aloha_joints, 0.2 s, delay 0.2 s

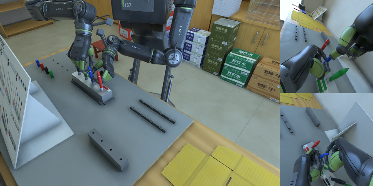R joints 77 37 -81 118 47 -87 78, 467 -84 944, -4 3 -100, 100 5 -3, 1, tips 18 35 106, 18 57 108, 6 45 62, -10 43 56, -22 42 51. L joints 25 0 -70 100 -47 -90 146, 469 -84 898, 78 -48 -39, -52 -85 0, 0, tips 17 -36 105, 18 -57 109, 7 -45 62, -10 -42 56, -22 -41 51. Torso joints 415. Base. Camera 981 314 1361, -71 -26 -66, -32 95 -3
[0.429, -0.008, -1.216, 1.753, -0.815, -1.566, 2.555, 0.00, 0.017, -0.036, 0.105, 0.018, -0.057, 0.109, 0.007, -0.045, 0.062, -0.010, -0.042, 0.056, -0.022, -0.041, 0.051, 1.338, 0.641, -1.408, 2.065, 0.825, -1.511, 1.353, 0.01, 0.018, 0.035, 0.106, 0.018, 0.057, 0.108, 0.006, 0.045, 0.062, -0.010, 0.043, 0.056, -0.022, 0.042, 0.051, 0.415, 0.000, 0.000, 0.000]

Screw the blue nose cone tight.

[0.430, -0.011, -1.216, 1.747, -0.816, -1.565, 2.556, 0.00, 0.019, -0.046, 0.100, 0.021, -0.044, 0.101, 0.007, -0.045, 0.062, -0.010, -0.042, 0.056, -0.021, -0.041, 0.052, 1.335, 0.592, -1.406, 2.053, 0.803, -1.628, 1.491, 0.07, 0.017, 0.030, 0.107, 0.017, 0.061, 0.108, 0.006, 0.045, 0.062, -0.010, 0.043, 0.056, -0.021, 0.041, 0.051, 0.415, 0.000, 0.000, 0.000]
